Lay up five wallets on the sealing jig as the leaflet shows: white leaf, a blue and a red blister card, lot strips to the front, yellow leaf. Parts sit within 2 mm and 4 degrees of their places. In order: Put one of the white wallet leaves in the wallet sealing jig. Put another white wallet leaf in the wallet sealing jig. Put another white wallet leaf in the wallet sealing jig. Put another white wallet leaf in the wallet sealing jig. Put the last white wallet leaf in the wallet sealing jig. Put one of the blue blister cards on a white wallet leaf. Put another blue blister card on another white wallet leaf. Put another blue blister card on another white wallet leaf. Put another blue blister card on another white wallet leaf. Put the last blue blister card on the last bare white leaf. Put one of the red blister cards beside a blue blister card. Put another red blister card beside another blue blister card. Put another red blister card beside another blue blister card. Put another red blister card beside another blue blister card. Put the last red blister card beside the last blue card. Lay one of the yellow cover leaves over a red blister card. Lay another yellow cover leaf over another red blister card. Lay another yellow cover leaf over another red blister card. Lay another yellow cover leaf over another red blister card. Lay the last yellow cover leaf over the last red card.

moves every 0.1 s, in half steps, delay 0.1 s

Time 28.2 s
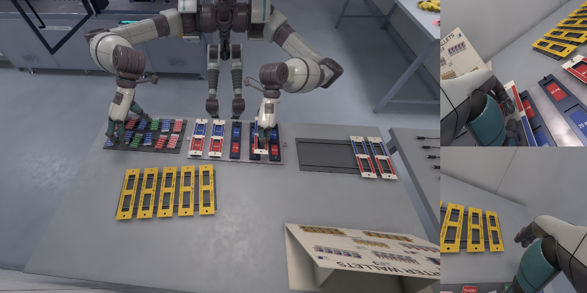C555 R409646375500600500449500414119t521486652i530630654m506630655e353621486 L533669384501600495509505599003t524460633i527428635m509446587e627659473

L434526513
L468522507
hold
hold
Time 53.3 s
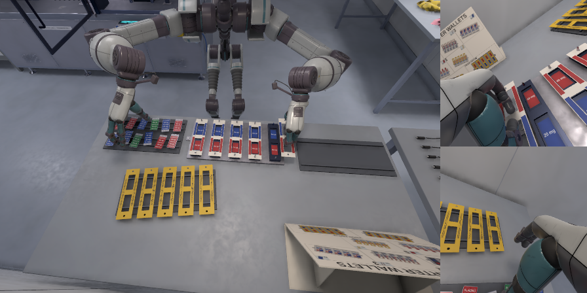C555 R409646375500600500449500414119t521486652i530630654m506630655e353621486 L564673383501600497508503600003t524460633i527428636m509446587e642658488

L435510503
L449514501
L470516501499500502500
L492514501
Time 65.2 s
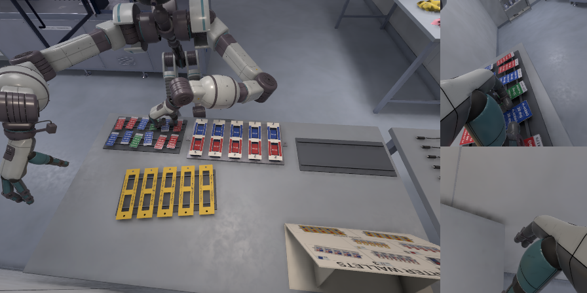C555 R349646321500600500457500410119t521486652i530630654m506630655e297620438 L426682410499600499600501507014t524466633i526418635m509446584e545668458

L501458498500494500500m500499498
L507444498500470500500
L515444497500442500500e532460512
L528456498500424500500e544460522
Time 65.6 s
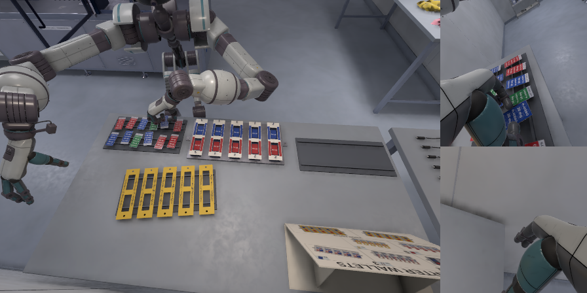C555 R349647321500600500457500410119t521486652i530630654m506630655e297620438 L426675409500600500598500520014t525466633i526418635m509446581e546664457

L538468495500418500500
L541484495500416500500
L539488494500416500500
L538494495498416499500
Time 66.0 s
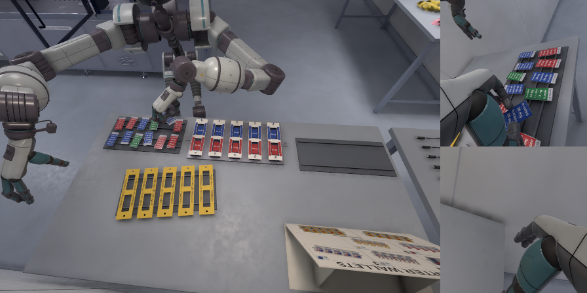C555 R349646321500600500457500410119t521486652i530630654m506630655e297620438 L434669409500600500571500570014t525466633i526418635m509446581e553658461

L538496495498416499500
L536500494500416497500
L536500494500416497500e472484471
L534500494500416497500e476454467
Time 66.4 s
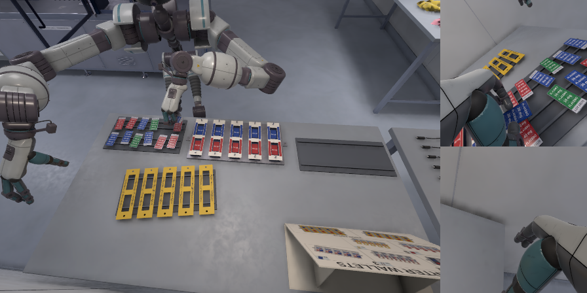C555 R349646321500600500457500410119t521486652i530630654m506630655e297620438 L441668407499600500521500598014t525466633i526418635m509446581e553656461

L535500496501416496500e484412466
L536500494501416496500e484382466
L538498495501414496500e480372468
L539500494503414497500e476376472
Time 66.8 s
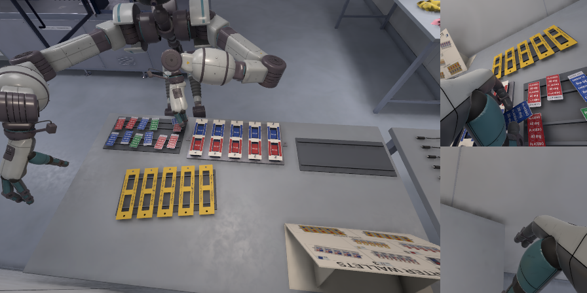C555 R349646321500600500457500410119t521486652i530630654m506630655e297620438 L449668406499600500463500593014t525466633i526418635m509446581e550642455

L541500492503416497500e471372478
L543500492503416497500e468368486
L545500493501416498500e465372492
L548504493501414498500e470392498
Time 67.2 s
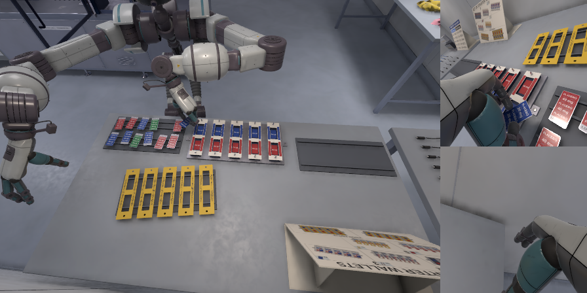C555 R349647321500600500457500410119t521486652i530630654m506630655e297620438 L457669405499600499418499557014t525466633i526418635m509446581e546617451

L551512493503418500500e472420500
L545528493504440498500e483450501
L536538494504466498500e490472502
L521532497503486497500e494484500
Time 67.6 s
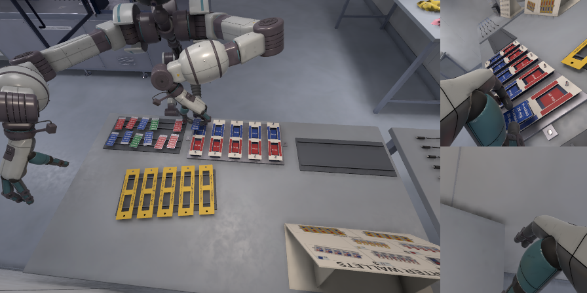C555 R349647321500600500457500410119t521486652i530630654m506630655e297620438 L466672404498600499401499512014t525466633i526418635m509446581e542601452

hold
L500500500
L499498502500500500500
hold
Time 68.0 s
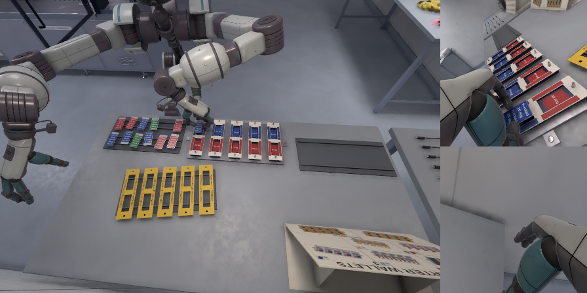C555 R349646321500600500457500410119t521486652i530630654m506630655e297620438 L468675403499600500400499508014t525466633i526418635m509446581e541599452

L500506500t499498500m500499499
L502516501497502497500e496494499
L502520501e488484498
L502516501t500496499e492480501
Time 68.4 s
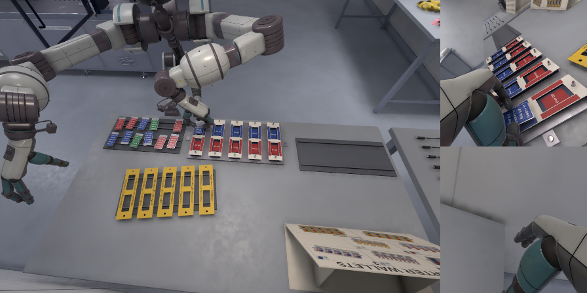C555 R349647321500600500457500410119t521486652i530630654m506630655e297620438 L468677404500600499400500509015t524467634i526419635m509445581e541599451

L500510500e493478502
L502508501e490476502
Lt500498499i500502499e493482502
L500502500t500501500i500501500
